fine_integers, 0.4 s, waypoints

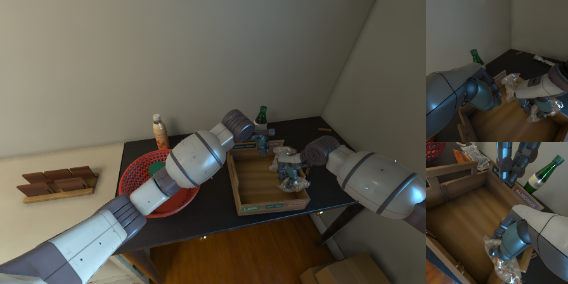R 689 -187 816, -21 -9 -97, 81 54 -23, 16, tips 23 30 155, 30 66 156, 5 66 155. L 727 -75 937, -5 -37 -93, -99 11 1, 0, tips 21 -52 153, 30 -67 155, 6 -63 154. Base. Head 12 44. Camera 139 16 1529, 70 15 -69, 21 -98 0
68872,-18726,81637,-14103,-26323,2745,1590,2280,3015,15480,3008,6644,15581,544,6645,15474,72697,-7511,93725,18901,-21027,3553,0,2134,-5212,15274,3007,-6715,15460,594,-6331,15439,0,0,0,2108,7676

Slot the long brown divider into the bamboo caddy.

68880,-18698,81613,-14082,-26328,2735,132,2156,4091,15257,2963,6094,15410,565,6420,15383,72762,-8081,81067,18902,-21146,3541,0,2205,-5513,15179,3021,-6603,15369,597,-6286,15426,7,-13,-1,2083,7676
